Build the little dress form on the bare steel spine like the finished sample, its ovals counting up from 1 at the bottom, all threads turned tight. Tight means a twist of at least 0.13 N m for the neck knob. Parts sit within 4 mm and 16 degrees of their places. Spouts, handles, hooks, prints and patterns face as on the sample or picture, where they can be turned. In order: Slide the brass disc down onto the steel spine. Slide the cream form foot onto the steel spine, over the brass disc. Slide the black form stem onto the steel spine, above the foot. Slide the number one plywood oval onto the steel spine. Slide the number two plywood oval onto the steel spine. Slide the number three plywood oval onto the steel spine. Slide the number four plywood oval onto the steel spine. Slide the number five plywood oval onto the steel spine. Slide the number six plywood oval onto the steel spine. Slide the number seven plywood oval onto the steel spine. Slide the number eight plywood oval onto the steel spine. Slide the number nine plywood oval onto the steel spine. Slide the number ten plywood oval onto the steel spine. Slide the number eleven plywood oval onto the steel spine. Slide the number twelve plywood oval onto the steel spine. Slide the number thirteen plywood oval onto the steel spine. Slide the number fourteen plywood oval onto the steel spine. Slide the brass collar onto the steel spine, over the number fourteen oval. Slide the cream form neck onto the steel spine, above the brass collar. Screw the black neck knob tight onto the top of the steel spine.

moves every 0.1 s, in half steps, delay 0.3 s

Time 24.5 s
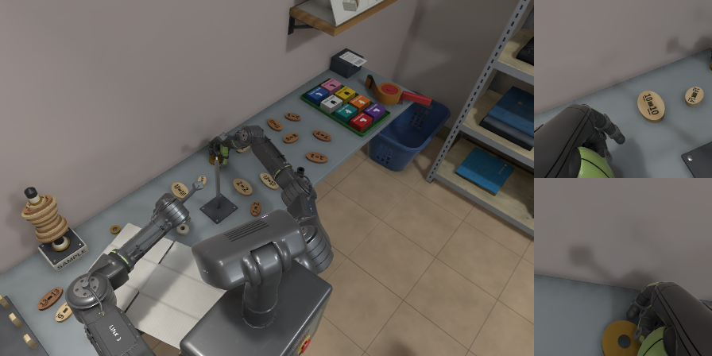C548 R469780524464591478447500585035t515512611i515581612m506543574r490541566l478539559e542743452 L449768450525593527573500432037t515489624i515418626m507457574r490460566l479461560e419718352

hold
Ri500501500
Rt501505495i501496495
R502504497
R500504496i501496496
R499502497t501503498i501497499
R499502497t500503500m500500499
R499502497t500507500i501494499m500500497r500500497l501500497
Rt500510499i501491498
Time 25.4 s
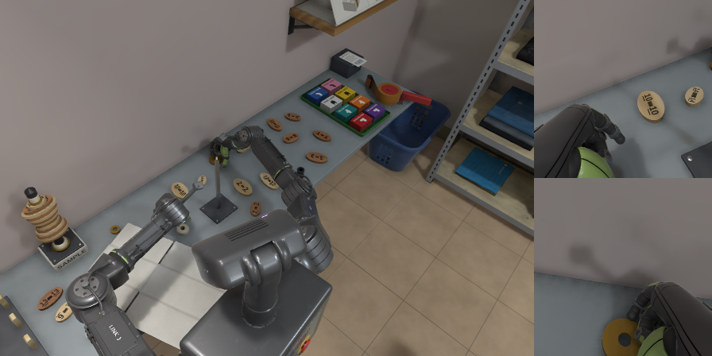C548 R470780524465591477447501585029t516516607i516578608m506543574r490541566l478539559e542743452 L449768450525593527573500432037t515489624i515418626m507457574r490460566l479461560e419718352

Rm500500497
Rt501511497i501490497m500500497r500500497l501500498
Rt501510497m500500497l501500498
R501502498t501509497i501491497m500500497r500500497l500500498
Rt500508497i501492497m500500497r500500497l500500498
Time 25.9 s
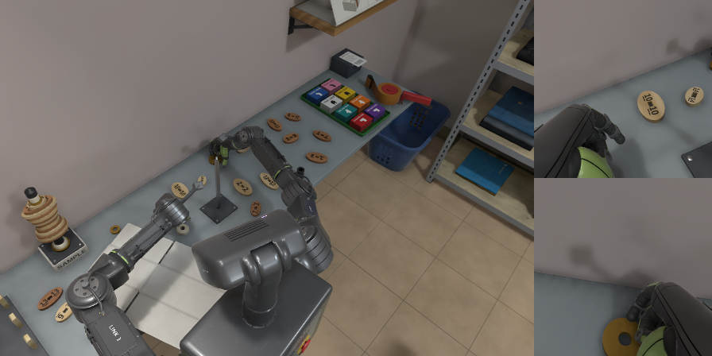C548 R469780524464591478447500585027t516518608i516576608m506544571r490540563l479539557e542743452 L449768450525593527573500432037t515489624i515418626m507457574r490460566l479461560e419718352

Ri501492498m500500497l500500498
Rm500500497r500501497l500501498
R499492497i501491498m500500497l500501498
R499480497t500509498i501490498m500501498
R500456496m500501498r499501499l500501499
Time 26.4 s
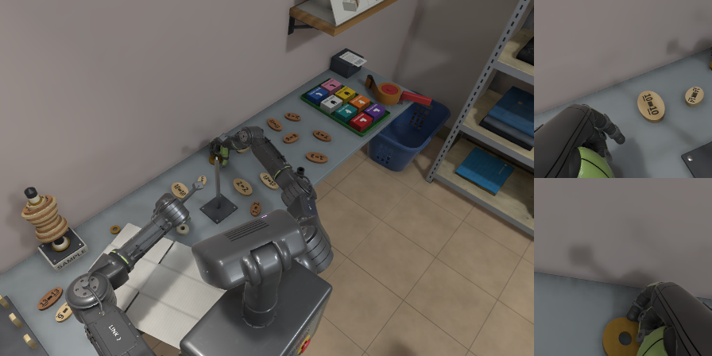C548 R469781524464591478447500585027t517518607i516577607m506544566r491540559l479540553e542743452 L449768450525593527573500432037t515489624i515418626m507457574r490460566l479461560e419718352

R502436488
R507420467500496500500
R512412447500492500500t500508497i501492497r500501499l500501499
R514410434499490502500t500507498
R514412430499488502500i501493498r500501499
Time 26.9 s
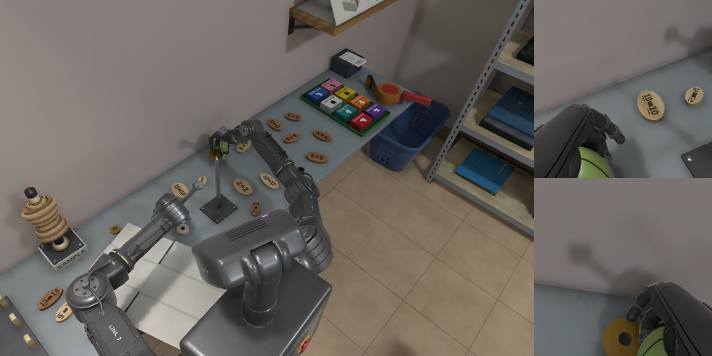C548 R470770522465591478447500585028t516518607i516576608m506545563r490542557l478541551e544741452 L449768450525593527573500432037t515489624i515418626m507457574r490460566l479461560e419718352

R512412429500488500500
R512414429500488500500i501492498
R515412428499488502500
R515412428497488501500
R512412429498488499500
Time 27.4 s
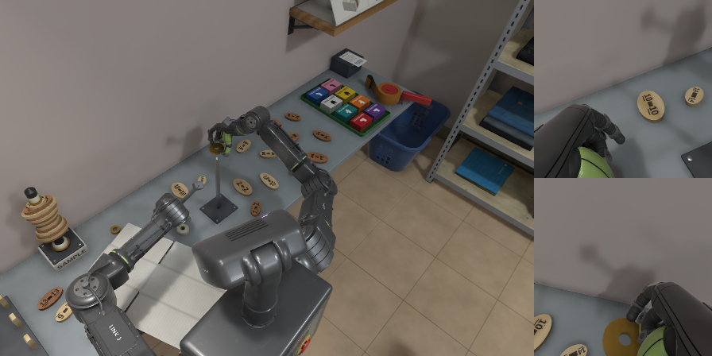C548 R473746504467591475439500579027t516518607i516577608m506545563r490543556l478542550e557736453 L449768450525593527573500432037t515489624i515418626m507457574r490460566l479461560e419718352

R512412429500488500500
R514412430499488502500
R513416432499488502500
R510434446500492500500
R507456463500494500500
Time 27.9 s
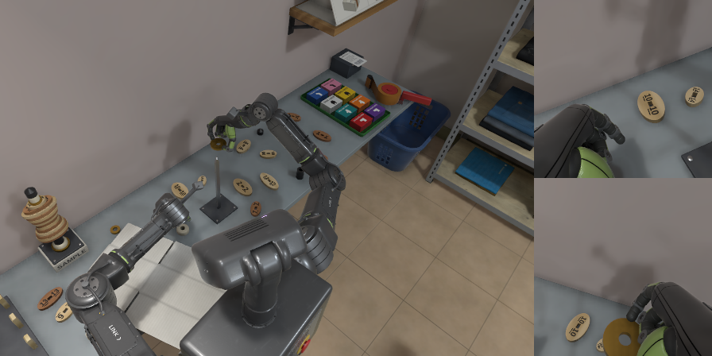C548 R477723485470591472431500573027t516518607i516576608m506545563r490543556l478542550e562728454 L449768450525593527573500432037t515489624i515418626m507457574r490460566l479461560e419718352

R503478479
R500492491
hold
hold
R497502477
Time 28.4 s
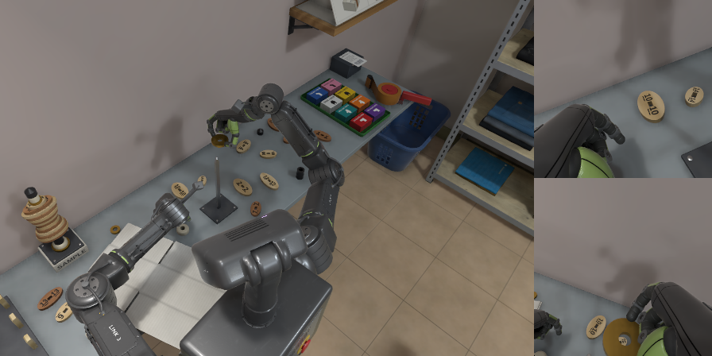C548 R479710475471591470427499569027t516518607i516576608m506545563r490543556l478542550e560723455 L449768450525593527573500432037t515489624i515418626m507457574r490460566l479461560e419718352

R495504456
R494508449498498499500
R496510454e516500495
R498508471
hold
hold
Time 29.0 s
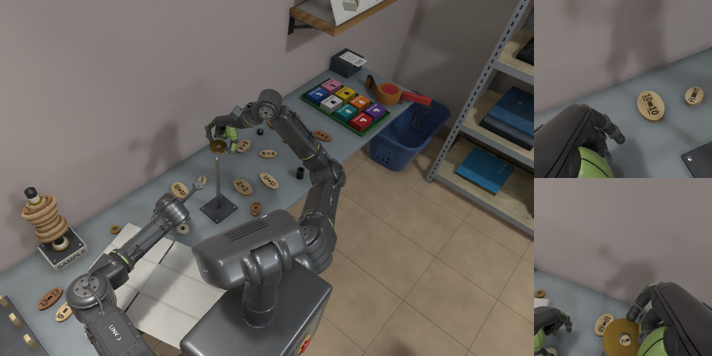C548 R478711467471591469427500568027t516518607i516576608m506545563r490543556l478542550e562724455 L449768450525593527573500432037t515489624i515418626m507457574r490460566l479461560e419718352

hold
R499502497
R499506497502502501500
R500510496
R502510497
R501510498
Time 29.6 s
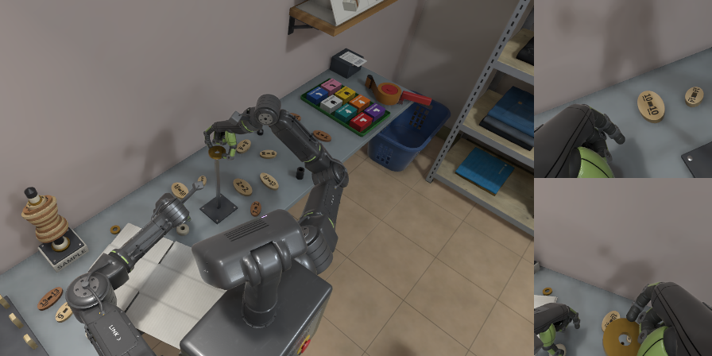C548 R478713464471590468427501568027t516518607i516576608m506545563r490543556l478542550e563723455 L449768450525593527573500432037t515489624i515418626m507457574r490460566l479461560e419718352

R499510497
R499510497
R501510498
R501510498
R499510497
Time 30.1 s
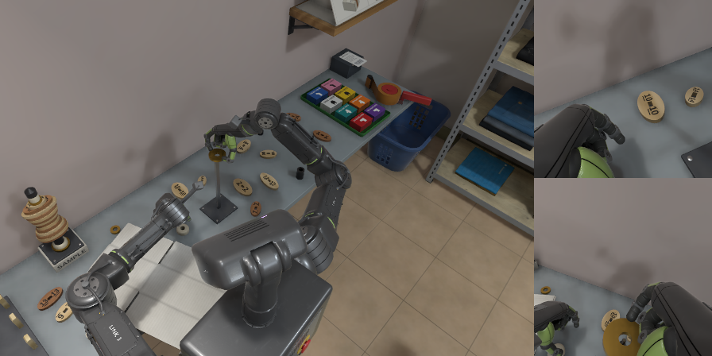C548 R478716464471591469427500568027t516518607i516576608m506545563r490543556l478542550e566724454 L449768450525593527573500432037t515489624i515418626m507457574r490460566l479461560e419718352

R499510497
R501510498
R501508498
R499508497
R499506497
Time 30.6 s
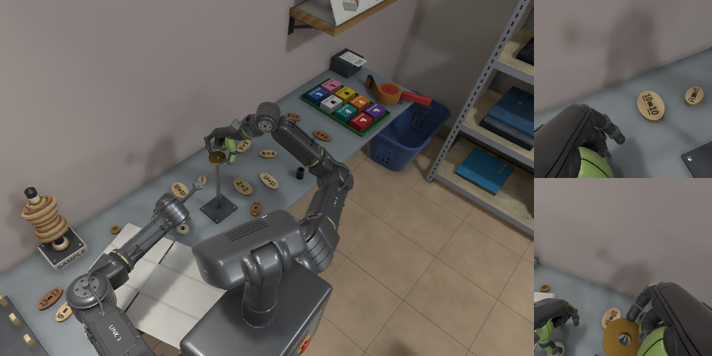C548 R478718464471591469427500568027t516518607i516576608m506545563r490543556l478542550e567725453 L449768450525593527573500432037t515489624i515418626m507457574r490460566l479461560e419718352

hold
hold
hold
R502518497
R502540497
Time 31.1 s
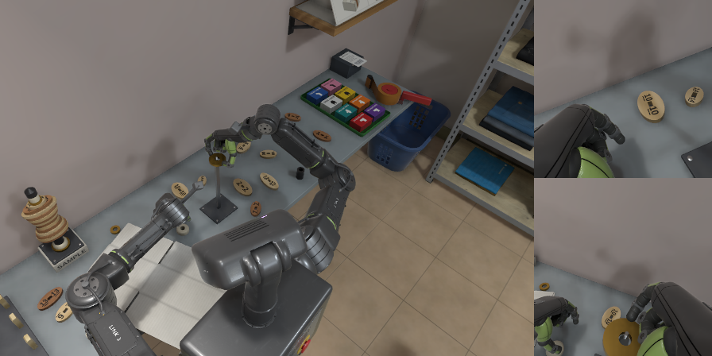C548 R478720464471591469427500568027t516518607i516576608m506545563r490543556l478542550e568725452 L449768450525593527573500432037t515489624i515418626m507457574r490460566l479461560e419718352

R502566497
R502582497t501508498i502488496
R502588497t501510498i502487496
R503590495
R503590495
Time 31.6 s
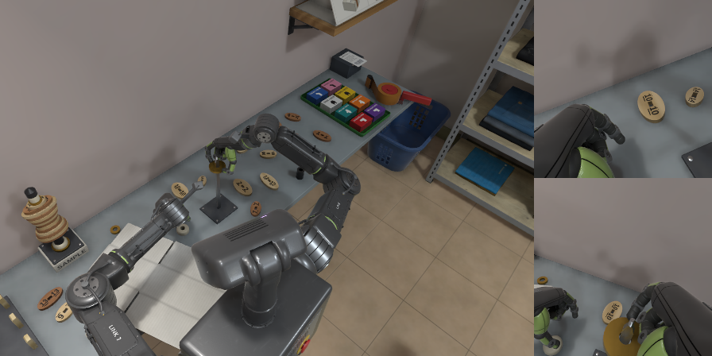C548 R478731464471591469427500568027t516519607i516577608m506545563r490543556l478542550e572728450 L449768450525593527573500432037t515489624i515418626m507457574r490460566l479461560e419718352

R503590495
R503592495
R503592495
R503590495
R503584495
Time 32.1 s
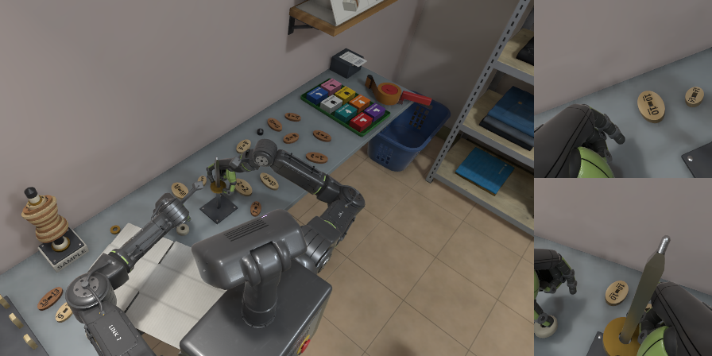C548 R478754464471591469427499568027t516519607i516578608m506545563r490543556l478542550e577740443 L449768450525593527573500432037t515489624i515418626m507457574r490460566l479461560e419718352

R503564495
R503542495
R503522495
R503510495
hold
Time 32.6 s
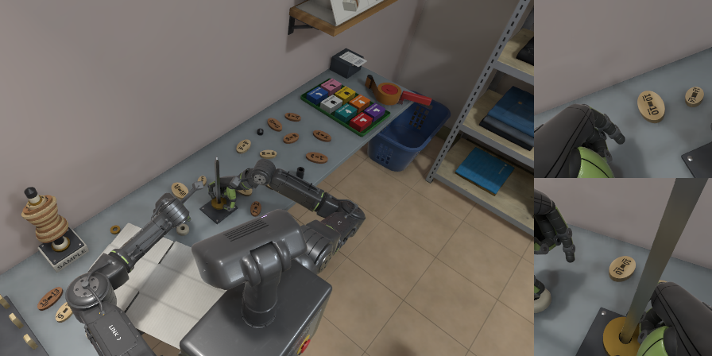C548 R478774465471591469427499568027t516519607i516578608m506545563r490543556l478542550e579750435 L449768450525593527573500432037t515489624i515418626m507457574r490460566l479461560e419718352

hold
R503508495
R503510495
R503514495
R503516495
R503514495
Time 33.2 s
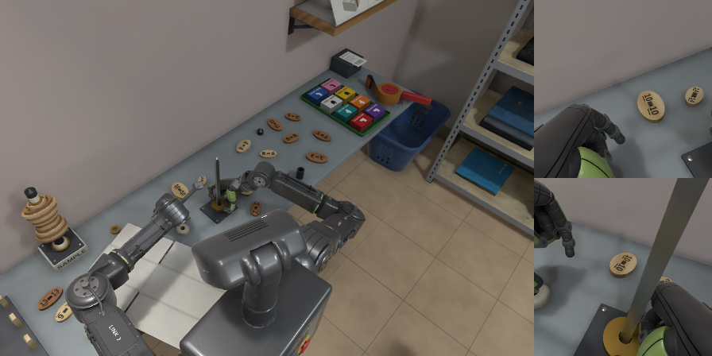C548 R478776465471591470427499568027t516519607i516578608m506545563r490543556l478542550e579751435 L449768450525593527573500432037t515489624i515418626m507457574r490460566l479461560e419718352

R503514495
R503512495
hold
hold
R503506495t500507498i501490497
